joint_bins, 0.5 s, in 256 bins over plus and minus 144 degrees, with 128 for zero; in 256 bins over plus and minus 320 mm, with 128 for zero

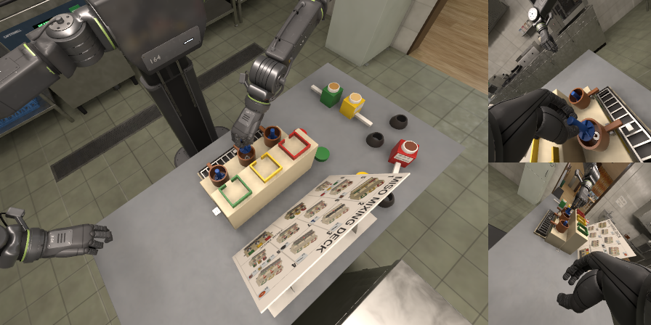R joints 82 83 -91 82 127 -72 -80, 448 -452 200, 0 0 -100, 34 94 0, 22, tips 13 22 104, 20 57 105, 6 56 105, -9 34 55, -18 33 50. L joints 95 34 -107 109 94 -39 -8, 452 -1 191, -1 0 -100, -19 98 0, 5, tips 12 -31 104, 20 -51 105, 5 -46 105, -8 -36 47, -18 -35 42. Torso joints 750. Base. Camera 781 -188 750, -43 22 -88, 61 78 -10

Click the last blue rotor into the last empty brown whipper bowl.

129 128 127 128 128 128 128 69 128 128 128 128 128 128 128 128 128 128 128 128 128 128 128 128 128 128 128 128 128 128 0 128 128 128 128 128 128 128 128 128 128 128 128 128 128 128 128 128 128 128
